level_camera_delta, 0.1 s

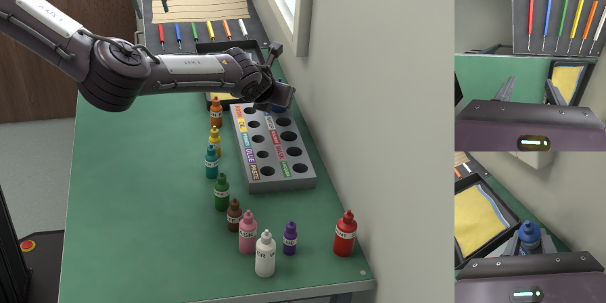R 118 748 1152, 35 64 68, 89 0 -46, 37. L -201 659 1444, 20 98 2, 97 -21 13, 60. Base. Camera 1610, 0 62 79, 100 1 0

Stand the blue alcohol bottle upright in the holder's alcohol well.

R500500500500500500515 B500500500
